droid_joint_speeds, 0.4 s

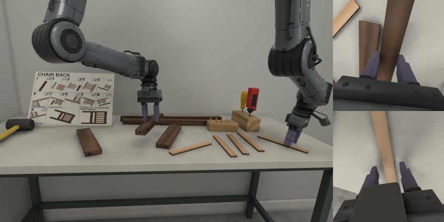R joints 5 7 38 64 -34 -70 -59, 388 -458 28, 8 11 -99, 79 -61 -1, 50. L joints -27 5 -17 111 -1 -83 18, 251 137 106, 0 -7 -100, 0 100 -7, 39. Torso joints 654. Base. Camera -519 -120 349, 94 23 -25, 25 -97 4

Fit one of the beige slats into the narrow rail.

[0.01, 0.05, -0.06, -0.14, 0.06, 0.11, -0.03, 0.47, 0.00, 0.00, 0.00, 0.00, 0.00, 0.00, 0.00, 1.00, 0.000, 0.000, 0.000, 0.000]
